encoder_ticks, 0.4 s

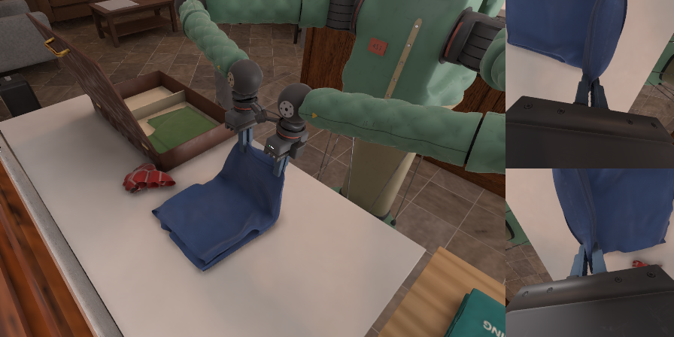R joints 91 47 -96 121 84 -79 -15, 664 -129 180, 8 9 -99, 100 -1 7, 10. L joints 96 34 -101 117 86 -75 -7, 666 8 180, 8 -9 -99, -100 0 -8, 6. Torso joints 685. Base. Camera 1146 394 736, -52 -53 -67, -72 69 1
3082,2585,956,3428,3008,1149,1877,10,3137,2430,895,3377,3028,1196,1971,6,685,0,0,2048

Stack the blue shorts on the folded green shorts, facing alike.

3094,2551,961,3318,3077,1134,1796,5,3141,2408,905,3270,3102,1180,1875,4,684,0,0,2048
